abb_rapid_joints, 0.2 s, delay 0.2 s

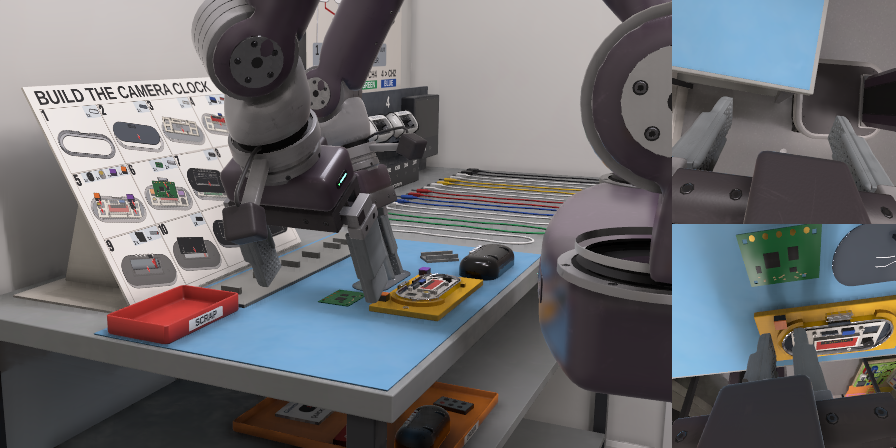R joints 5 28 28 96 0 48 -3, 370 -219 829, -33 3 -94, -5 -100 -1, 20. L joints 0 -7 51 105 46 44 -134, 336 77 900, -5 -50 -87, -99 11 -1, 94. Torso joints 639. Base. Camera 71 734 1089, 35 -92 -20, -93 -35 0
T_ROB_R: MoveAbsJ [5.4,28.4,27.5,96.0,-0.1,47.6,-2.6], vmax, fine, tool0;
T_ROB_R: g_MoveTo 19.7;
T_ROB_L: MoveAbsJ [-0.2,-6.7,51.2,104.8,45.9,43.7,-133.6], vmax, fine, tool0;
T_ROB_L: g_MoveTo 93.9;
Set_torso [639.4];
Set_base [0.0,0.0,0.0];

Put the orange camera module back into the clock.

T_ROB_R: MoveAbsJ [5.1,29.6,27.5,95.1,0.4,47.8,0.5], vmax, fine, tool0;
